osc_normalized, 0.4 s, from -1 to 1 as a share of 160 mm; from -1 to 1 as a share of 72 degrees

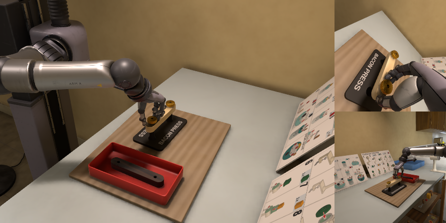R 470 -259 92, -2 -2 -100, 47 88 -3, 34, tips 12 16 104, 20 62 105, 5 63 105, -8 34 55. Base. Camera 682 -906 559, -21 81 -54, 96 26 3

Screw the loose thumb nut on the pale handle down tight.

[0.006, 0.006, 0.003, 0.003, 0.000, 0.560, 0.16, 0.000, 0.000, 0.000, 0.000, 0.000, 0.000, 0.000, 0.000, 0.000, 0.000, 0.000, 0.000, 0.000, 0.000, 0.000]
